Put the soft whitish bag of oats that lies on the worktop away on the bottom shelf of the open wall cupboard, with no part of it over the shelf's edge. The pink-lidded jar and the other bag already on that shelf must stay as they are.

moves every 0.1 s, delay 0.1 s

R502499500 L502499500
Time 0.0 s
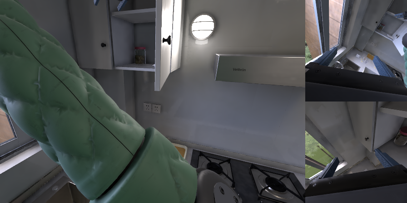C520 R446450445438548562571501571110e426470309 L344490266500529596599488503110e347574138

R501505500500499499500
R499513501501498497500
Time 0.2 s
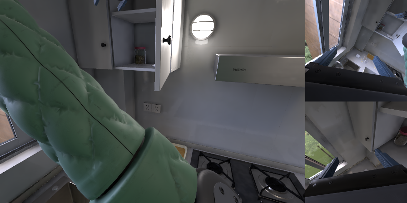C520 R446451445438549562571500571110e425470310 L344491266500529596599488503110e347574138

R497524502501496495500
R496532503501495493500
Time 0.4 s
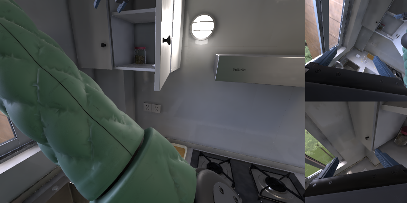C520 R445454445438550561569498572110e424471310 L344490266500529596599488503110e346574138

R495539504502493491500
R493546504502492489500e481525506
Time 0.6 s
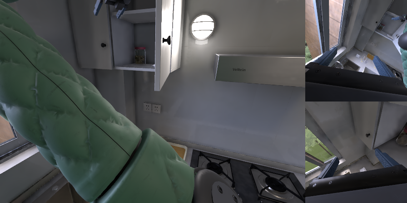C520 R444461445439552559566494575110e422474311 L344491266500529596599488503110e347574138

R493551504502491488500e480527506
R492555504502491488500e479530507
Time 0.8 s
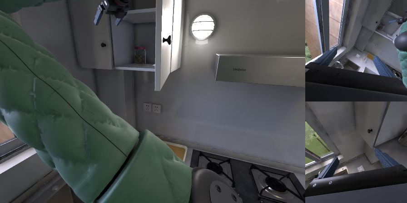C520 R442471446439556556561487578110e419478312 L344491266500529596599488503110e347574138

R493556505503491487500e478533508
R492557504503490487500
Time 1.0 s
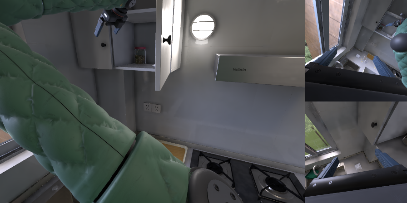C520 R440483447441560553554481582110e416482313 L344491266500529596599488503110e347574138

R492557504502490487500
R492556504502491487500
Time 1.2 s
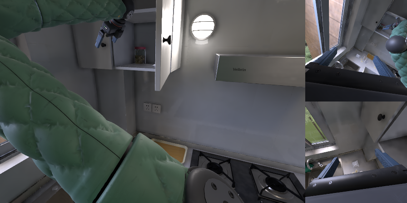C520 R438495448443565551546474585110e412488314 L344490266500529596599488503110e347574138

R493554505502491487500
R493556504502491487500e480540506
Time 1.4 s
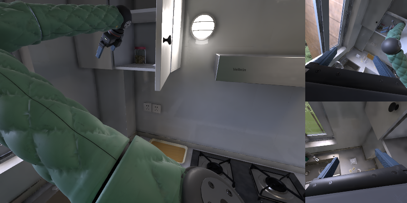C520 R436506449446569548538469587110e409495316 L344491266500529596599488503110e347574137

R493555505502491488500e482539505
R492555504503490488500e482541504
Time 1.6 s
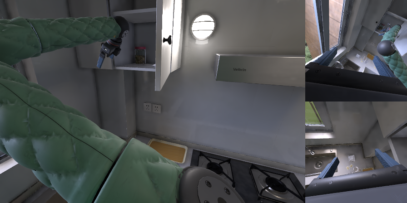C520 R434518449450573546529464589110e405502317 L344491266500529596599488503110e347574137

R493555504503490487500e483543504
R493554504503491487500
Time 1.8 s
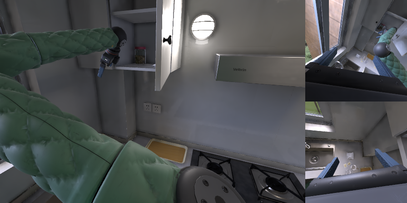C520 R432532451454577544517459590110e401513318 L344491266500529596599488503110e347574137

R493555505502491487500
R493554505502491488500
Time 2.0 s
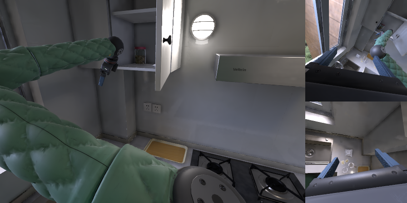C520 R430544452459581542507457590110e398521319 L344491266500529596599488503110e347574137

R493554505502491488500
R493555505503491487500
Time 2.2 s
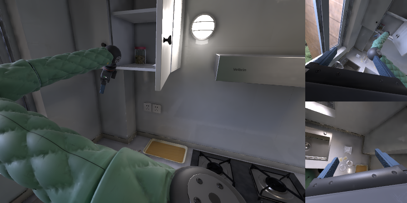C520 R429553452462583541500455589110e397526320 L344491266500529596599488503110e347574137

R493554505503491487500e490547498
R493556505502490487500
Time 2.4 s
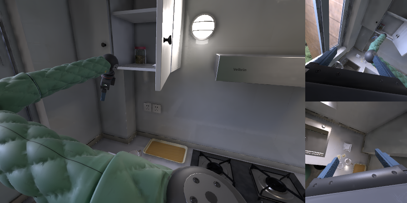C520 R427564453467585541489454588110e394535320 L344491266500529596599488503110e347574137

R493552504502491488500
R492555505503491487500
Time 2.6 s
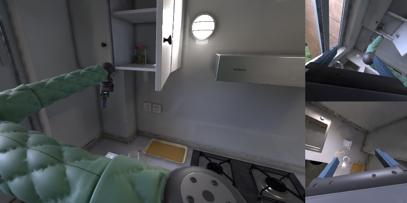C520 R425576454472588540479454586110e393543319 L344491266500529596599488503110e347574137

R492553505503491488500
R492555505503490488500
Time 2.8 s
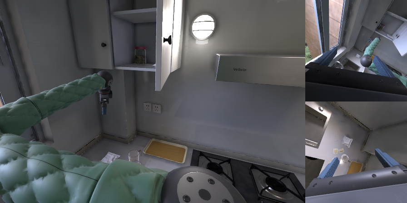C520 R423590456479589540467455583110e391558318 L344491266500529596599488503110e347574137

R493555505503490487500e499546494
R493555506502491487500e501546495
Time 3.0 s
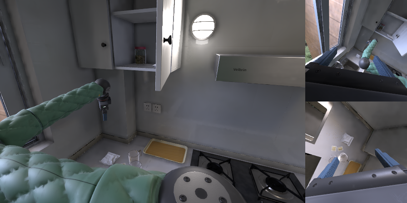C520 R421601457484590541457457579110e391567317 L344491266500529596599488503110e347574137

R493553506502491488500
R493553506503491488500
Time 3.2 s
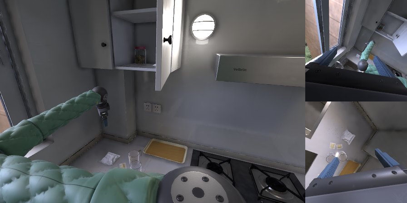C520 R419613458490591541449460576110e391576316 L345491266500529596599488503110e347574137

R493554505503490487500
R493553505503490487500
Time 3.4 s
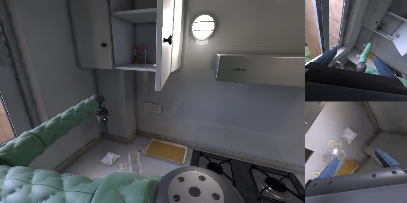C520 R418624459495591542440464571110e392586314 L345491266500529596599488503110e347574137

R492553506503491488500e509544495
R492554506503491488500e510542496
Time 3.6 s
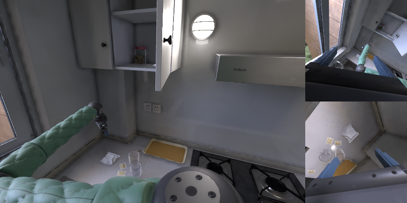C520 R416635460501590544432468566110e394595313 L345491266500529596599488503110e347574137

R493552506503491488500
R493553506503491488500
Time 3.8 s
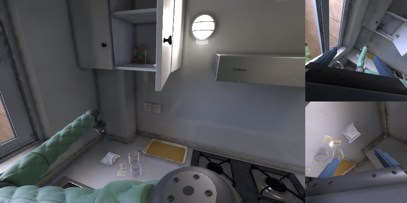C520 R414646461506589546425473561110e396603312 L345491266500529596599488503110e347574137

R493553506502491488500
R493553506502490487500
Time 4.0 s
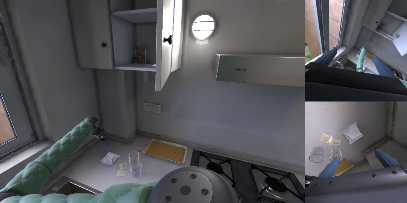C520 R412657463510587548420479556110e399611311 L345491266500529596599488503110e347573137

R493552506503490488500e518539501
R492551506503491488500e518536502
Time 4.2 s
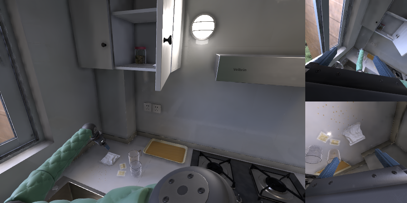C520 R410669464515585550414486549110e402620310 L345491266500529596599488503110e347574137

R493547505503492489500e518532504
R494541504502493491500
